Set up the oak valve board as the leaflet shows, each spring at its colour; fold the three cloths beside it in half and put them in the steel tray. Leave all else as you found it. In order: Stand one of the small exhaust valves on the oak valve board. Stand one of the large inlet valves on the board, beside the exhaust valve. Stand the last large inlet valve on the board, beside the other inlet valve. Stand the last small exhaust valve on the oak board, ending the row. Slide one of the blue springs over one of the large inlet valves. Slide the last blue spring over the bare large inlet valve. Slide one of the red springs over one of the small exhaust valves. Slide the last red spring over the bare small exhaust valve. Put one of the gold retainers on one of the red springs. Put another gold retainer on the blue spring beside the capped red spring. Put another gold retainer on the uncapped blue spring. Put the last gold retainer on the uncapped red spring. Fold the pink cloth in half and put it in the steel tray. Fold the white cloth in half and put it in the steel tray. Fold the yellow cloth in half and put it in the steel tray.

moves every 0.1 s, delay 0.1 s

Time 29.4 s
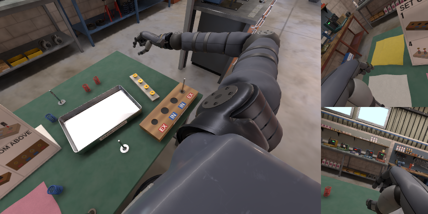C555 R459599408427568507454444569015t515525624i515568626m507543574r490540566l479539559e570565345 L348586171500600500600500491096t515512623i521394624m504394625r487393622l472396602e429544111 E450555

R438510508482515511500e452534514
R436509501480513509500e448531511
R434509494480511506500
R433509487481508503500
R433508480483506500500
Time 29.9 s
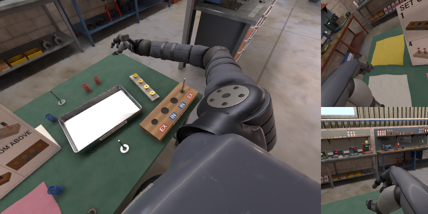C555 R424604407419558501479470593015t515525624i515568626m507543574r490540566l479539559e541579351 L348586171500600500600500491096t515512623i521394624m504394625r487393622l472396602e429544111 E450555

R435506476486505497500
R438505473490503494500e439509493
R443504471494501491500e441506490
R448503470497498489500e444500488
R453502469499496487500e447496485
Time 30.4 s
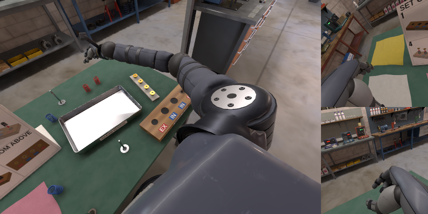C555 R394607394425566493481488597015t515525624i515568626m507543574r490540566l479539559e509582348 L348586171500600500600500491096t515512623i521394624m504394625r487393622l472396602e429544111 E450555

R458501467501495486500e450493483
R463501466502494486500e455491482
R467501466502493486500e459490480
R472500465502493487500e463490480
R476499466502493488500e468489480
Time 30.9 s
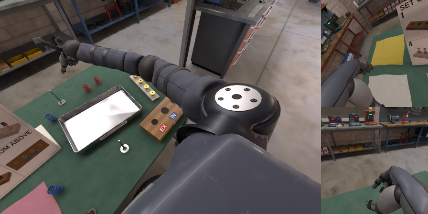C555 R374608375446583487467493594015t515525624i515568626m507543574r490540566l479539559e485577337 L348586171500600500600500491096t515512623i521394624m504394625r487393622l472396602e429544111 E450555

R480498468502493489500e472489481
R484499470502493490500
R488499473501493491500
R490498477501494493500
R493498481501496494500
